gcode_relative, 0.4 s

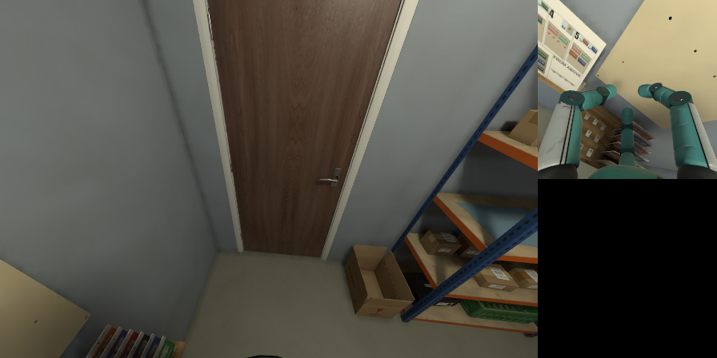R -48 451 447, 7 92 -38, 99 0 16, 37, tips 0 -27 152, 23 14 152, -23 13 152. Base. Head -3 36. Camera 117 -5 945, 80 -5 -59, -6 -100 0

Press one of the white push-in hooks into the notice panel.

G91 G1 X-1.0 Y-0.9 Z0.0 A0.0 B0.0 C0.0 S37.5
M100 (base) 0.0 0.0 -2.6
